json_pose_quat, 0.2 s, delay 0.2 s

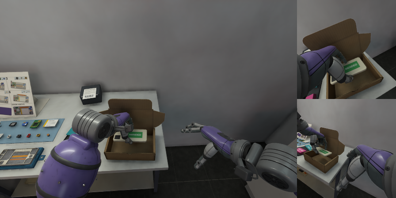R 439 -139 124, 13 50 -85, 94 20 26, 96, tips 15 -12 123, 21 106 124, 4 106 125, -13 107 122. L 510 70 93, -1 -26 -96, -100 2 0, 31, tips 16 -17 124, 15 -80 125, 6 -45 63, -11 -43 55. Base. Camera 190 0 549, 76 0 -65, 0 -100 0
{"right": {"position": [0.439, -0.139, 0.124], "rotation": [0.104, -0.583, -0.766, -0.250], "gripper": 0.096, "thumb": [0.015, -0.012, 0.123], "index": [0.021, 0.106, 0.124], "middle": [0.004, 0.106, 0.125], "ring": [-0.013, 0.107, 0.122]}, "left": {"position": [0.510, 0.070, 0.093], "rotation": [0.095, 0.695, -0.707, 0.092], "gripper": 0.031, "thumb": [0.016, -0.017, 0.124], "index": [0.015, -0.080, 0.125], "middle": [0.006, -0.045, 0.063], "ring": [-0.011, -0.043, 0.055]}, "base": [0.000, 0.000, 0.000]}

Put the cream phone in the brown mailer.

{"right": {"position": [0.439, -0.139, 0.123]}, "left": {"position": [0.511, 0.070, 0.045], "gripper": 0.016, "thumb": [0.016, -0.033, 0.121], "index": [0.017, -0.062, 0.122]}}
